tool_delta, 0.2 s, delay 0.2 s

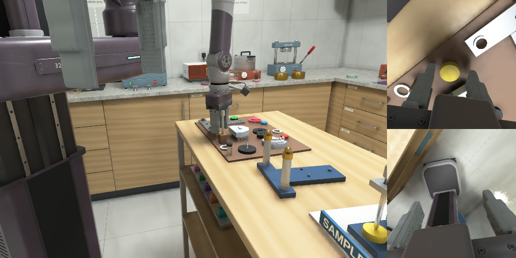R -70 22 256, 0 100 0, -44 0 -90, 94. L 81 285 833, 1 100 1, 57 -1 82, 50. Base. Camera 1187, -1 33 95, 100 3 0

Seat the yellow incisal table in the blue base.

R500499500 L499500520 B500500500
